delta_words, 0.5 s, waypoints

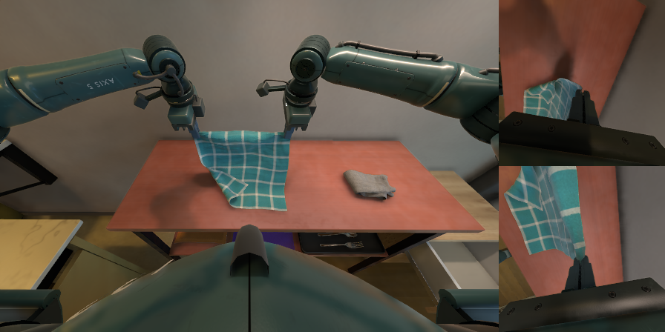R 113 295 406, 0 97 23, 0 -23 97, 2. L -159 294 407, 0 97 24, -2 -24 97, 2. Base. Head 0 47. Camera 1265, 0 73 68, 100 0 0

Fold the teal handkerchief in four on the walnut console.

R up 83 near 86 tipaway 9 open 1 L up 82 near 85 tipaway 8 cw 1 open 1 B500500500
